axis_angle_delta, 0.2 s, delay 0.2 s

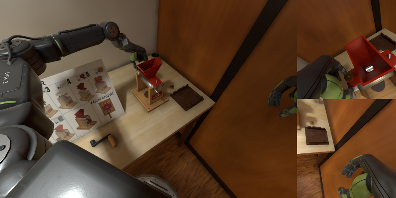R 453 -228 1092, -17 -5 -98, 95 25 -18, 28, tips 15 25 124, 24 68 125, 7 69 125, -10 40 66, -21 39 59. L 568 302 985, -7 -14 -99, -87 50 -1, 17, tips 14 -27 124, 13 -76 126, 6 -43 74, -10 -40 66, -22 -39 59. Base. Head 25 52. Camera 92 34 1412, 56 26 -79, 42 -91 0

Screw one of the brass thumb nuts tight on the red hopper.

right position: 0.0 -0.2 0.0; rotation: 0.96 0.17 0.21 0.1; gripper: 2.8; thumb: 0.0 0.0 0.0; middle: 0.0 0.0 0.0; ring: 0.0 0.0 -0.1; little: 0.0 0.0 0.0
left position: 1.1 -2.9 0.1; rotation: -0.01 0.76 -0.65 0.6; gripper: 1.4; thumb: 0.0 0.1 0.0; index: 0.2 1.1 -0.1; middle: 0.0 0.0 -0.1; ring: 0.0 0.0 0.0; little: 0.0 0.0 -0.1
